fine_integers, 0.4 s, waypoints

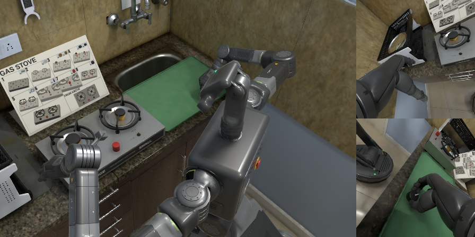R 258 -531 850, 0 0 -100, 34 94 0, 28, tips 14 25 124, 24 67 126, 6 67 125, -10 40 61, -21 40 55. L 393 308 1112, 0 0 -100, -100 0 0, 96, tips 15 12 123, 21 -106 124, 4 -106 125, -13 -107 122, -28 -104 102. Base. Camera -129 724 2039, 27 -63 -72, -89 -45 6
25753,-53071,84978,5384,30931,54,2767,1430,2462,12421,2377,6729,12577,648,6728,12488,-976,4007,6079,-2099,3955,5495,39319,30757,111168,22217,-22204,-3,9600,1507,1201,12308,2108,-10565,12424,400,-10619,12530,-1252,-10691,12154,-2811,-10438,10222,0,0,0

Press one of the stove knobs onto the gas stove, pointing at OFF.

26817,-49951,89382,6088,30777,71,1285,1766,5145,11542,2167,5256,12162,609,5633,12059,-978,4060,5814,-2109,4052,5258,39322,30747,111176,22218,-22203,2,9600,1507,1201,12308,2108,-10566,12423,400,-10619,12530,-1252,-10691,12154,-2811,-10438,10222,-3,-7,0
